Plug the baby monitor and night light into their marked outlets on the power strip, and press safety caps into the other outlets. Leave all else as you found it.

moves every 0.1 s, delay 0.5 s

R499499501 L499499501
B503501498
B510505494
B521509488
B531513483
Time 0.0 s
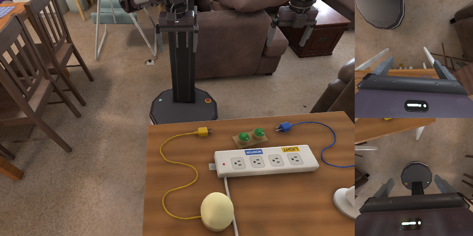C550 R490602415500600500400500505110e441580483 L591606425500600500600500495110e622513486

B539516478
B545519474
B550521472
B551521471
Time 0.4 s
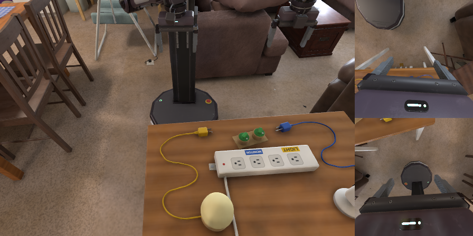C550 R490601413500600500400500507110e442580482 L591606422500600500600500494110e623513483

B550521471
B548520473
B543518476
B536515479
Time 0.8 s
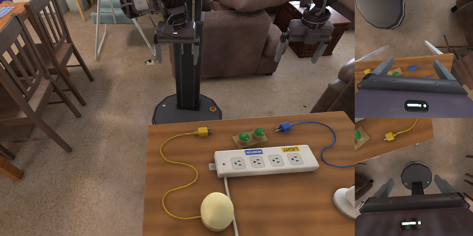C550 R490602394500600500401500514110e446580468 L591606395500600500599500487110e627513458

R499499503 B528512483
B519508489
B508503496
hold
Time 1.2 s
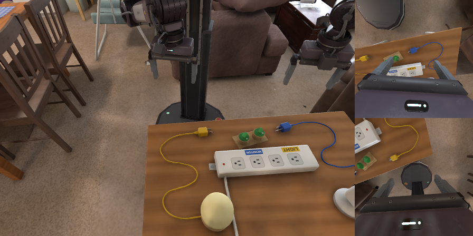C550 R488602372500600500402500522110e450580450 L588606365500600500598500478110e629513424

hold
hold
hold
hold
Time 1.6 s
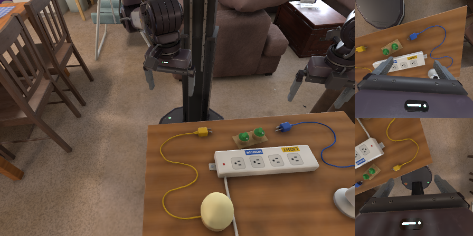C550 R485602361500600501404500526110e452580439 L586607349500600501597500474110e630513404

hold
hold
hold
hold
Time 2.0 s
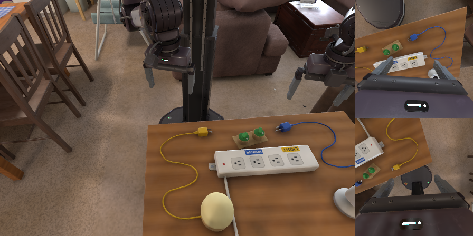C550 R485601362500600500403500526110e452580439 L586606351500600500597500474110e629513404

R497499501 L500500502500502501460
R494500501500501500500 L501503502499504502460
R486500503499503501500 L502509506498510504460
R477499505498505502500 L503515510496517508460
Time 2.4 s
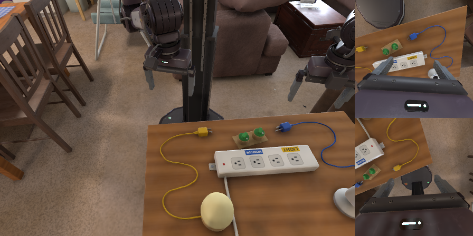C550 R486602361500600500404500526110e452580439 L586606350500600500597500474110e629513403

R467499507498507503500 L504521514493524511460
R459499508497509503500 L507526517490530513500
R453499508497510503500 L508530517487533513500e491523545
R450500508497511503500 L507532517486533513500e490520536
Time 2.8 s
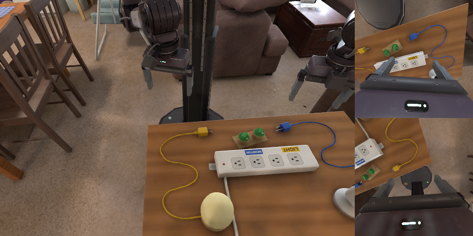C550 R484602362500600500404500527110e451580439 L586608350497600500595502469096e630514405

R449500509496512504500 L507535516485530511500e487524527
R447500510496512504500 L507537514485526509500e486526519
R447499514496512503500 L505533512488520507500e490519508
R449499519496511503500 L504527510491514505500
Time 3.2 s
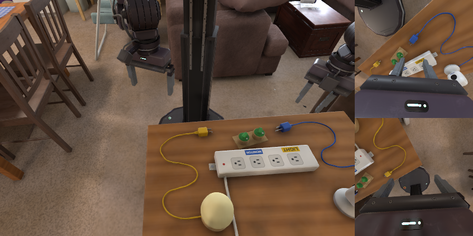C550 R466602365495600496409497540110e442581447 L590620357475597492570512430048e628527428

R450500524496511503500 L503518506494508502500
R451500527496511503500 L501510503
R453499529496512502500 L500503502499501500500
R454499530496512502500
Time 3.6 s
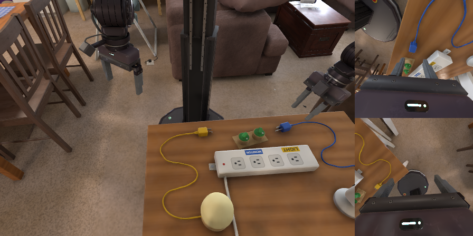C550 R446602369489599493416495554110e436580454 L592634363458590487540505408048e624535436

R456500530496511502500
R459500528496509501500
R466500523497508501500
R475500517498507501500
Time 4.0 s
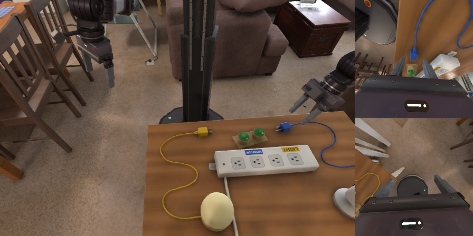C550 R425601380484598489427496568110e433577469 L594641364454587485530500405048e623538436

R483501511499504501500
R491501506
R496500503500501500500
hold
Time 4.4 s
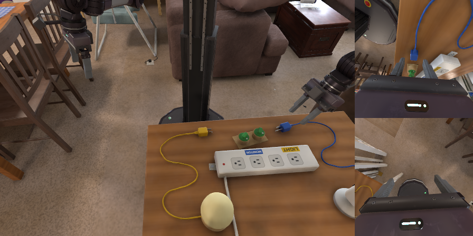C550 R406601392481597486438499579110e443575481 L594641365454587485530500405048e623538436

hold
hold
hold
L499499501
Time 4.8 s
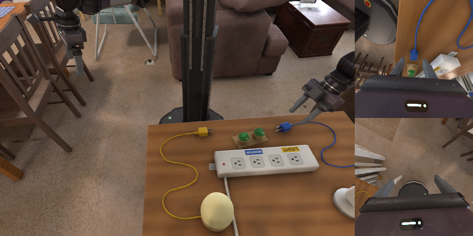C550 R401601396479597485442500582110e449574482 L594641365454587485530500405048e623538436

R498500502 L498498501
hold
L499499502
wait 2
L498503500
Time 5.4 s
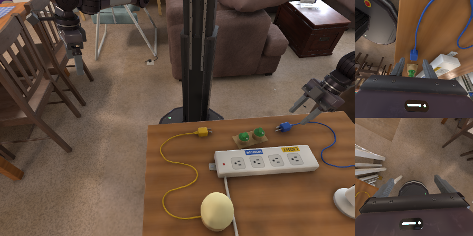C550 R400601396479597486443500582110e449574482 L594641365454587485530500405048e623538436

L496508499
L492516498
L489522498
L488521497
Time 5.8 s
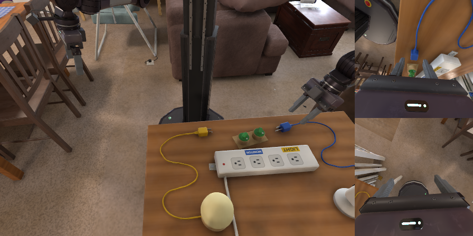C550 R400601397479597486443500582110e449574482 L593641365454587486530500405048e623538436

L490517498
L494511499
L497505500
L498501501
